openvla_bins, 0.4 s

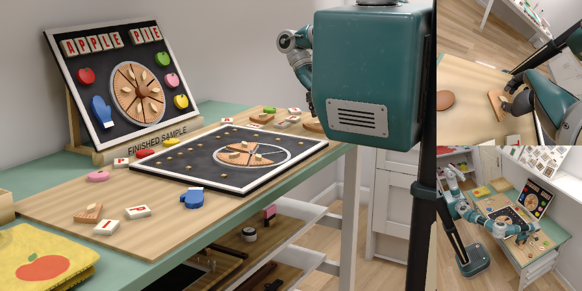R 288 -90 1656, 3 96 27, 53 21 -82, 25, tips 15 27 125, 23 66 126, 6 66 125, -10 40 66, -21 39 59. Base. Camera 480, -2 -95 -30

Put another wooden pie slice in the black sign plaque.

127 136 131 128 128 128 65 128 128 128 128 128 128 128 128 128 128 128 128 128 128 128 128 128 128
